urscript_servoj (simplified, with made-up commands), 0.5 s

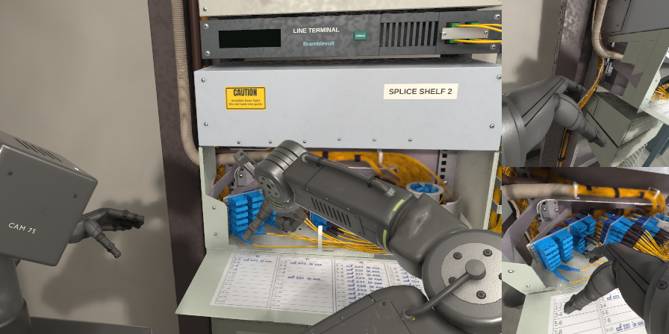R joints -10 118 41 125 100 -64 97, 448 -220 50, 19 50 -85, 86 -50 -11, 81, tips 13 -10 103, 20 89 104, 5 88 105, -9 34 56, -18 33 50. L joints 42 40 -19 131 67 -59 69, 466 62 10, 5 -89 -46, -95 10 -28, 81, tips 13 10 103, 18 -89 104, 3 -89 105, -11 -90 102, -24 -88 86. Torso joints 492. Camera -257 -323 397, 94 17 -30, 17 -99 -3
right: servoj([-0.1742, 2.0592, 0.7186, 2.1753, 1.7462, -1.1216, 1.6952])
right: rq_move(0)
right: set_thumb([0.013, -0.010, 0.103])
right: set_index([0.020, 0.089, 0.104])
right: set_middle([0.005, 0.088, 0.105])
right: set_ring([-0.009, 0.034, 0.056])
right: set_little([-0.018, 0.033, 0.050])
left: servoj([0.7391, 0.7013, -0.3282, 2.2803, 1.1612, -1.0358, 1.1984])
left: rq_move(0)
left: set_thumb([0.013, 0.010, 0.103])
left: set_index([0.018, -0.089, 0.104])
left: set_middle([0.003, -0.089, 0.105])
left: set_ring([-0.011, -0.090, 0.102])
left: set_little([-0.024, -0.088, 0.086])
set_torso([0.492])

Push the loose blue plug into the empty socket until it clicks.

right: servoj([-0.1863, 2.0846, 0.7204, 2.1513, 1.7621, -1.1297, 1.6885])
right: rq_move(82)
right: set_thumb([0.012, 0.007, 0.104])
right: set_index([0.020, 0.071, 0.105])
right: set_middle([0.005, 0.074, 0.105])
right: set_ring([-0.009, 0.033, 0.055])
